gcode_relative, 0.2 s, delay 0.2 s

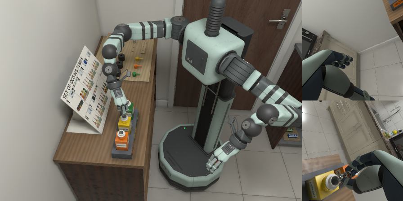R 527 -16 202, 0 0 -100, 16 99 0, 11, tips 13 29 104, 20 52 105, 5 53 105, -9 36 47. L 341 420 192, 1 0 -100, -100 6 -1, 81, tips 13 10 103, 18 -89 104, 3 -89 105, -11 -90 102. Base. Camera 831 685 1067, -38 -57 -73, -84 55 0

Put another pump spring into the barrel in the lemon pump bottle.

T1 G91 G1 X0.3 Y0.2 Z0.1 A0.0 B0.0 C0.0 S0.0
